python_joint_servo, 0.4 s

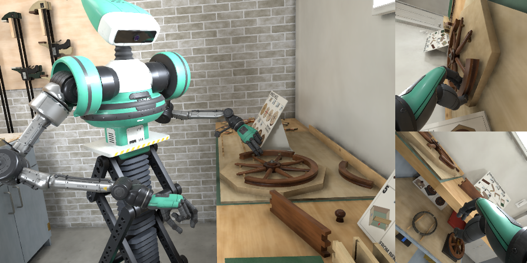R joints -9 50 -33 120 29 -19 -6, 369 -102 854, 36 20 -91, 58 71 39, 26, tips 15 26 124, 24 67 125, 6 67 125, -10 40 66, -21 39 60. L joints -50 17 48 122 81 -46 -96, 260 493 906, 45 41 -79, -74 67 -7, 18, tips 16 -30 124, 24 -62 125, 7 -63 125, -10 -43 56, -22 -42 51. Torso joints 353. Base. Camera 986 -684 1344, -66 71 -23, 74 67 -7
right.servo_j([-0.153, 0.873, -0.572, 2.088, 0.513, -0.338, -0.100])
right.gripper.move(0.026)
right.move_thumb(0.015, 0.026, 0.124)
right.move_index(0.024, 0.067, 0.125)
right.move_middle(0.006, 0.067, 0.125)
right.move_ring(-0.010, 0.040, 0.066)
right.move_little(-0.021, 0.039, 0.060)
left.servo_j([-0.864, 0.299, 0.829, 2.122, 1.416, -0.800, -1.682])
left.gripper.move(0.018)
left.move_thumb(0.016, -0.030, 0.124)
left.move_index(0.024, -0.062, 0.125)
left.move_middle(0.007, -0.063, 0.125)
left.move_ring(-0.010, -0.043, 0.056)
left.move_little(-0.022, -0.042, 0.051)
torso.move(0.353)
base.move(0.000, 0.000, 0.000)

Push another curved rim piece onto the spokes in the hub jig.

right.servo_j([-0.152, 0.873, -0.573, 2.088, 0.513, -0.339, -0.100])
right.move_thumb(0.015, 0.027, 0.124)
right.move_middle(0.006, 0.068, 0.125)
right.move_ring(-0.010, 0.041, 0.066)
left.servo_j([-0.853, 0.291, 0.800, 2.123, 1.392, -0.780, -1.680])
left.gripper.move(0.003)
left.move_thumb(0.018, -0.053, 0.116)
left.move_index(0.022, -0.051, 0.121)
left.move_middle(0.006, -0.051, 0.119)
left.move_ring(-0.010, -0.042, 0.056)
left.move_little(-0.021, -0.042, 0.051)
